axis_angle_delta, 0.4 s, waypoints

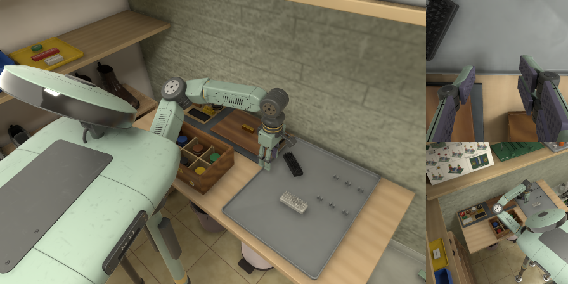R 530 -312 106, 0 0 -100, -95 31 0, 52. Base. Camera -162 -470 864, 64 35 -69, 41 -91 -8

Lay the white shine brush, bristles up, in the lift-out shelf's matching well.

position: -8.2 -11.0 -1.1; rotation: -0.46 0.20 -0.86 0.6
base: 0.0 0.0 0.0
